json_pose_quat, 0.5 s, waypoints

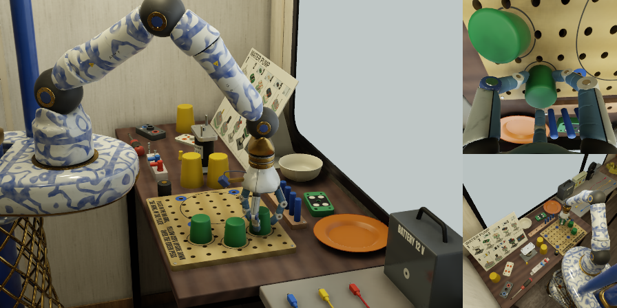R 538 -67 42, 0 1 -100, 25 97 1, 42, tips 0 -27 145, 26 15 146, -26 15 146. Base. Camera 520 -1471 799, -3 92 -38, 100 4 0
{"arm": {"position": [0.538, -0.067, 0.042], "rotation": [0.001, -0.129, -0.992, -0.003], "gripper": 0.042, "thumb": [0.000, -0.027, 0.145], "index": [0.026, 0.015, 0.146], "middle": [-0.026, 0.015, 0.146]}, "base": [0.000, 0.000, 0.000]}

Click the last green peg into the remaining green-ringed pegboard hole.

{"arm": {"position": [0.538, -0.067, 0.043], "rotation": [0.002, -0.128, -0.992, -0.003], "gripper": 0.047, "thumb": [0.000, -0.029, 0.146], "index": [0.028, 0.016, 0.146], "middle": [-0.028, 0.017, 0.146]}}
